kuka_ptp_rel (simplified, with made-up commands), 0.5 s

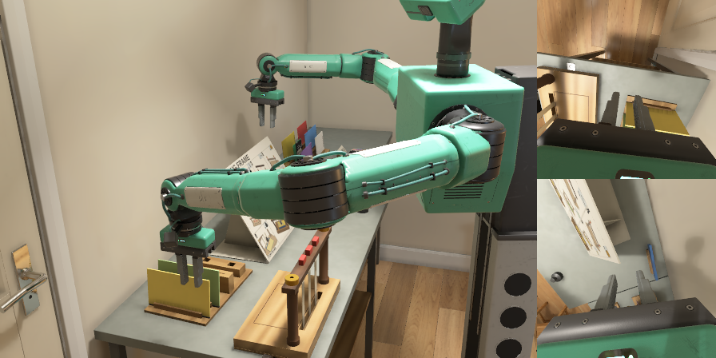R joints 111 83 -106 93 -88 92 -52, 517 -604 306, 4 0 -100, 88 -48 4, 32. L joints 93 40 -106 87 93 -76 -62, 655 242 178, 0 0 -100, 94 -33 0, 24. Torso joints 688. Base. Camera 424 1290 802, 5 -94 -35, -100 -4 -3

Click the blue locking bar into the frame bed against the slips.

R: PTP_REL {A1 -13.90, A2 -6.00, A3 -2.63, A4 -20.19, A5 3.79, A6 -16.44, A7 -18.77}
L: PTP_REL {A1 0.00, A2 0.06, A3 -0.01, A4 0.07, A5 -0.02, A6 0.03, A7 0.01}
